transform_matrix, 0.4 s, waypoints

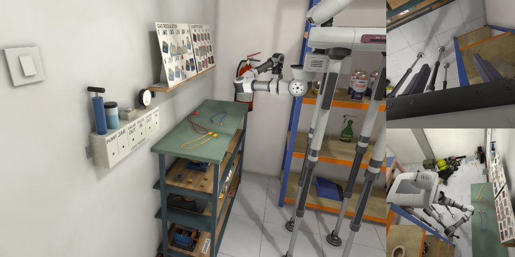R 407 -381 980, -2 0 -100, -5 -100 0, 86. Base. Camera 232 1455 1392, 37 -85 -38, -91 -41 1
matrix: 0.999 -0.047 -0.018 0.407 -0.047 -0.999 0.003 -0.381 -0.018 -0.002 -1.000 0.980; gripper: 0.086
base: 0.000 0.000 0.000

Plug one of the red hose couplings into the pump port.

matrix: 0.856 -0.494 -0.150 0.509 -0.486 -0.869 0.091 -0.331 -0.175 -0.005 -0.984 0.956; gripper: 0.030
